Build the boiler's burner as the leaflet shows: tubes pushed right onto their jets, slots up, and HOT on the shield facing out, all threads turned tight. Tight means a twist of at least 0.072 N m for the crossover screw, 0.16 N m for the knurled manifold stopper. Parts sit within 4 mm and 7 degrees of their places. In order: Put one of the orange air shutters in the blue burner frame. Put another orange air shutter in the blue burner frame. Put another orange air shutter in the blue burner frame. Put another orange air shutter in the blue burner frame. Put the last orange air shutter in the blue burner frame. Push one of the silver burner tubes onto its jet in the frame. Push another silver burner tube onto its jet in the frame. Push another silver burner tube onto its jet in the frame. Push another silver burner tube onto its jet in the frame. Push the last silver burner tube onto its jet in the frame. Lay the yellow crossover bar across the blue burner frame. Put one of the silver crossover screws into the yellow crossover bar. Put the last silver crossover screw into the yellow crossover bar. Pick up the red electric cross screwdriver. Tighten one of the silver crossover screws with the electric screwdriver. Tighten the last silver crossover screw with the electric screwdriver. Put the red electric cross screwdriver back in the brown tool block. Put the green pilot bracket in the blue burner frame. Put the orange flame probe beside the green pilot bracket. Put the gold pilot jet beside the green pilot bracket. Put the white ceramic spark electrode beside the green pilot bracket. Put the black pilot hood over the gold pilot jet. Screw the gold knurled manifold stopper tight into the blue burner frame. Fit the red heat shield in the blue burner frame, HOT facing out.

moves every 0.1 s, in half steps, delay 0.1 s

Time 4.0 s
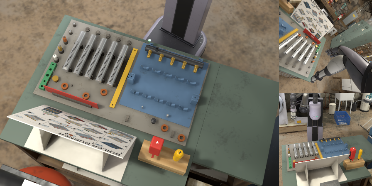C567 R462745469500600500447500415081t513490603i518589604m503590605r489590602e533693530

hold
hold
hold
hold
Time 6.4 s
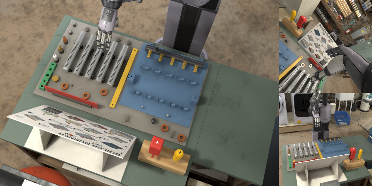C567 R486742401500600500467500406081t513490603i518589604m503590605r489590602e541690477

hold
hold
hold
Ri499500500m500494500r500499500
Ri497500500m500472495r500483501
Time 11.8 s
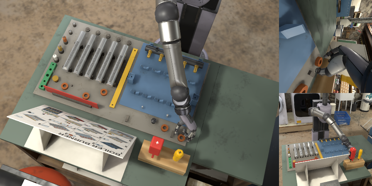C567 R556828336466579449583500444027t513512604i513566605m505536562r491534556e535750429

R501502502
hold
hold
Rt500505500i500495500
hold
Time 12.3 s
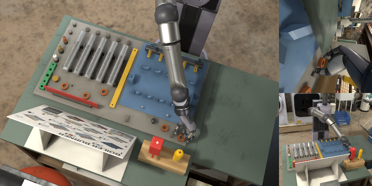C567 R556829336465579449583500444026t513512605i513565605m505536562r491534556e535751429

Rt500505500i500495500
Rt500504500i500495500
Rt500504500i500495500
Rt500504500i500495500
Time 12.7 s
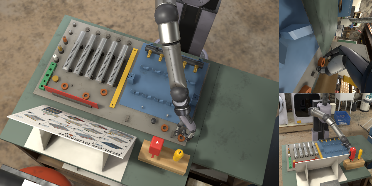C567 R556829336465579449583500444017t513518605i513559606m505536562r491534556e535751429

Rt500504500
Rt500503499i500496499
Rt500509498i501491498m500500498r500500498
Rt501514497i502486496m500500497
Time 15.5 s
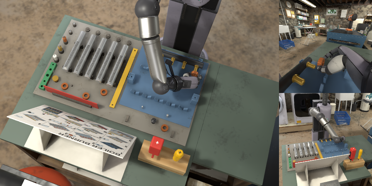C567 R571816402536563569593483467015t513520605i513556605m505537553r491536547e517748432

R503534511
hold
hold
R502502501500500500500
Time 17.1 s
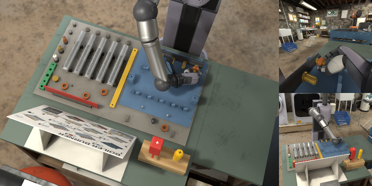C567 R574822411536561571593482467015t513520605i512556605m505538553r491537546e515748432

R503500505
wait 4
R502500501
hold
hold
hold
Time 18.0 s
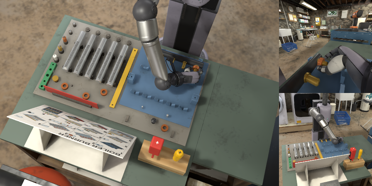C567 R574822411536561571593482467015t513520605i512556605m505538553r491537546e515748432

Rt500508498i501493498
Rt499500500i500499500
Rt500499500i500501500
Rt500497500i500503500
Rt501497500i500504500
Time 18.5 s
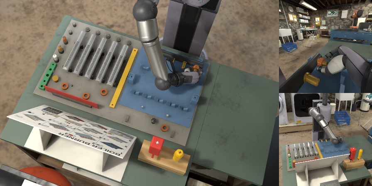C567 R574822411536561571593482467018t512518605i512559605m505538553r491537546e515749432

Rt500495500i500506500m500499502r500499502
Rt500497500m500499505r500498505
Rt500499500r500498506
Rm500500505r500498506
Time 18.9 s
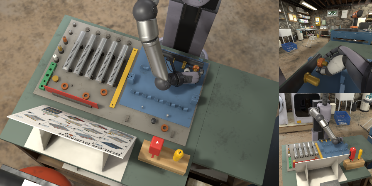C567 R574822411536561571593482467024t513514605i512564605m505537557r491535551e515749432

Rm500500505
Rr500500503
hold
Rm500500501
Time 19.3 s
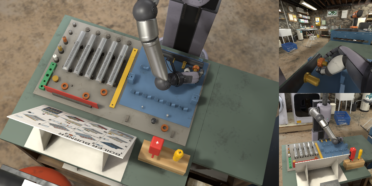C567 R574822411536561571593482467024t513514605i512565605m505537562r491534555e515749432

hold
hold
hold
Re493502502
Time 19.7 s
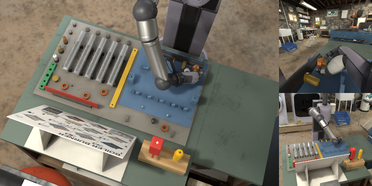C567 R574822411536561571593482467024t513514605i512565605m505537562r491534555e515749432

Re473516507
R503500503e453536511
Re438548519
hold
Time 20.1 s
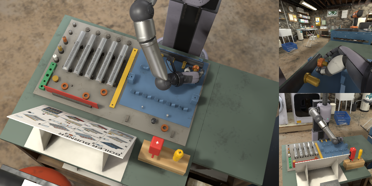C567 R574822411536561571593482468024t513514605i512565605m505537562r491534555e509753434

R500498500
hold
Re460558522
Re436606542
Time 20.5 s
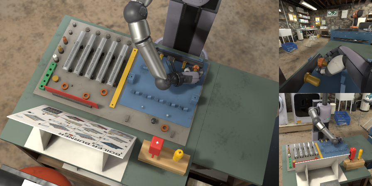C567 R575822411536561571593482468024t513514605i512565605m505537562r491534555e506756435

Re435620550
Re460604543
Re482584534
R502500499e493578531
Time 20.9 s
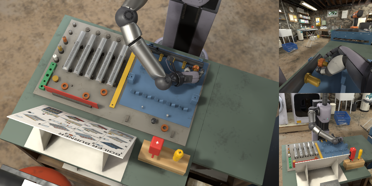C567 R574822411536561571593482468024t513514605i512565605m505537562r491534555e497774442

R502498499t500498500i500502500e500572529
R499492496e503550520
R496484491t500498500
R493470481497502503500
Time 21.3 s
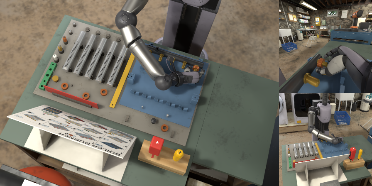C567 R574821411536561571593483467027t513513605i512566605m505537562r491534555e497783446

R490460470494504507500
R479454450484512518500
R468456432475520530500
R456466414462530545500e476424491
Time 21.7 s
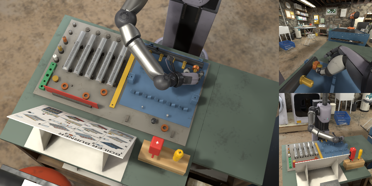C567 R571815404535568565592488464027t513512605i512567605m505537562r491534555e496777444

R448476401450538558500e475414493
R442484391441544566500e478408496
R441490387437548571500
R440492385435548573500
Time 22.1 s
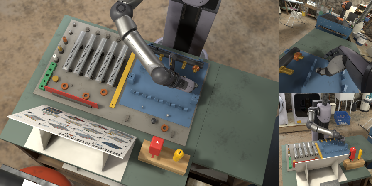C567 R561813386518592536583505445027t513512605i512567605m505537562r491534555e493763443

R442494383435548573500e523398484
R443496381435548573500e547404476
R444498384435548573500e565424469
R444502384437546573500e584448462
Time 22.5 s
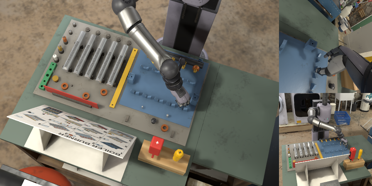C567 R550814367484599502561512422027t513512605i512567605m505537562r491534555e498748440

R449506389438544569500
R457514404447538560500
R467522421457530548500
R479526450470520531500
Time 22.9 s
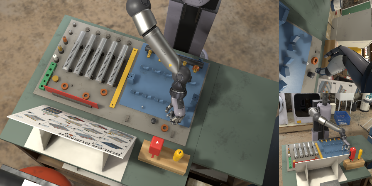C567 R541815350450585483539504408027t513512605i512567605m505537562r491534555e512746433

R489526472482512520500
hold
R499510498
hold
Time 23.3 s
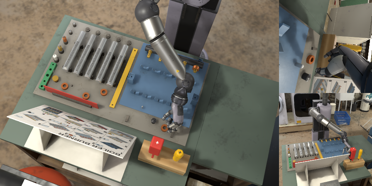C567 R540818346442579479534500406027t513512605i512567605m505537562r491534555e517749432

hold
hold
hold
R499508502
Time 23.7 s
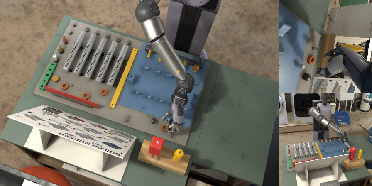C567 R539819346442579479534500406027t513512605i512567605m505537562r491534555e517749432

R499518502
R499536504
R499548504
R499548502
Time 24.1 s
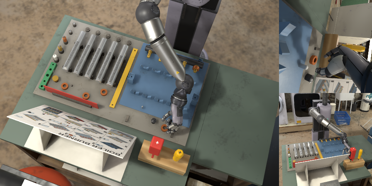C567 R539823346442579479534500406027t513512605i512567605m505537562r491534555e518752431

R501540502
R501524502
hold
hold
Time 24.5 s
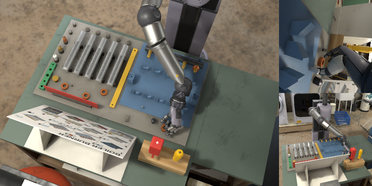C567 R539829346442579479534500406027t513512605i512567605m505537562r491534555e519755431

hold
hold
hold
Rt500502500i500499500
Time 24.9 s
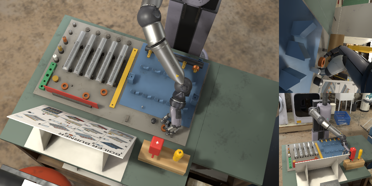C567 R539829346442579479534500406027t513512605i512567605m505537562r491534555e519755431

Rt500506500i500495500
hold
Rt500505500i500494500
Rt500505500i500494500
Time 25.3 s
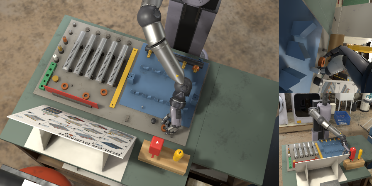C567 R539829346442579479534500406020t512517605i512562606m505537562r491534555e519755431

Ri500494500
Rt500505500i500494500
Rt501504499i501495499
Rt501509498i502491498m500500498r500500498
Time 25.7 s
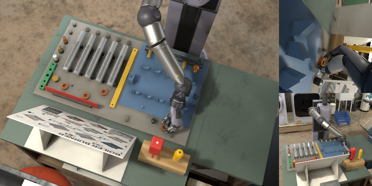C567 R539829346442579479534500406016t512519605i512558606m505537562r491534555e519755431

Rt501514496i502486496m500500497
Rt501515496i502486496r500500497
R502496501t501515496i502484495m500500497
R502490501r500500498
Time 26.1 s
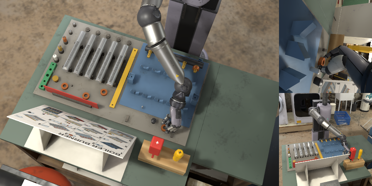C567 R539829346442579479534500406014t512521604i513557605m505537559r491534553e519755431

R502476501m500500497r500500498e488490505
R502460501i502485496r500500498
R500444506501498496500
R504434514506494493500t502515496m500500498r500501498
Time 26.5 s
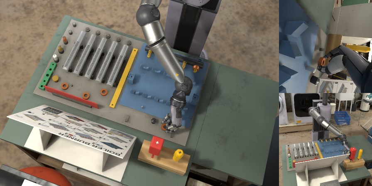C567 R539824346442579479535500406014t512521604i513557605m505537556r491534550e517753431

R506434531515490484500
R513442550524482474500
R517458570535474460500m500501498r500501498
R523474586544466450500e405484545
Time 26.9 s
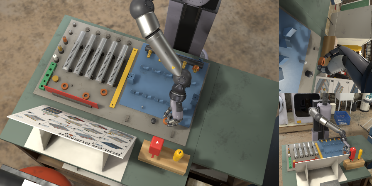C567 R541815353454587484542506410014t513521604i513557605m505537554r491535548e509744435

R526484597548462441500e403510547
R527492600551460438500e410536544
R528494602554460437500e421558542
R528496602554458437500
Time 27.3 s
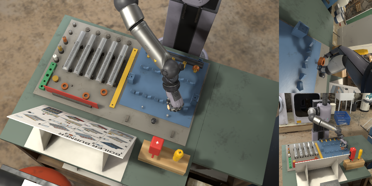C567 R546814368485599503563512423015t513521604i513557605m505538553r491536547e495747442

R530498603555458435500
R528500602555458435500
R530502603555458435500
R530502603555458435500
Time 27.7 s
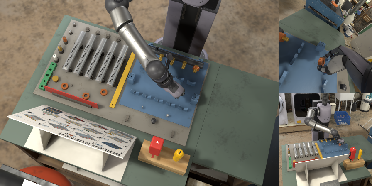C567 R551814385515594532581506442015t513521604i513557605m505538553r491536547e488759446

R532508599554458437500
R531514594551462440500e515586504
R528524581544466448500e521580506
R522530567535474458500e524572503
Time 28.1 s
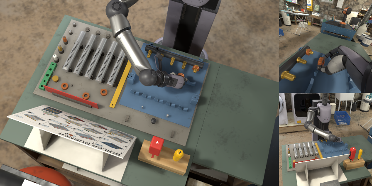C567 R556815401533573560591491461015t513521604i513557605m505538553r491536547e489772448

R516534546525482472500
R511532528515490484500
R507524512
R505514506
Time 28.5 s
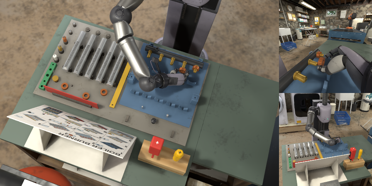C567 R558820407537561570593482467015t513521604i513557605m505538553r491536547e492779448

hold
hold
hold
hold
